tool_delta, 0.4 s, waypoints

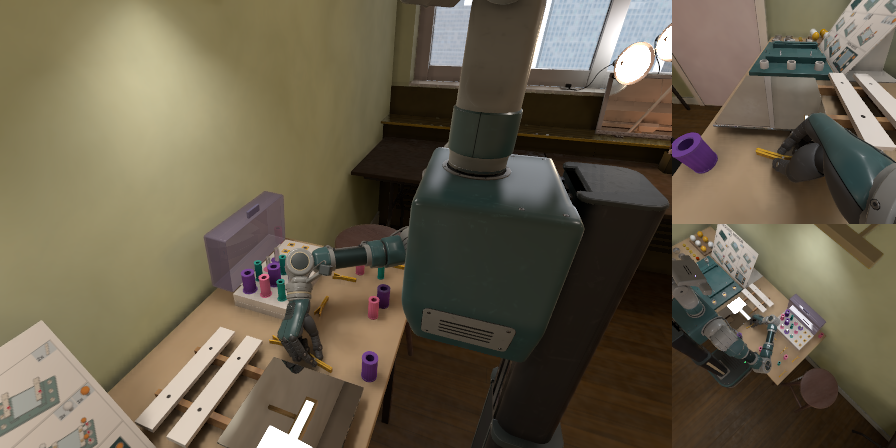R -52 673 560, 47 82 -33, -58 0 -82, 0, tips 16 36 125, 16 56 126, 6 44 74, -10 41 66, -22 39 59. Base. Camera 687, 0 49 87, 100 1 0

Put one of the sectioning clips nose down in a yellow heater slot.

R503476480500489499500t500509497i502492497m500500495r500500495l501501495 B500500500
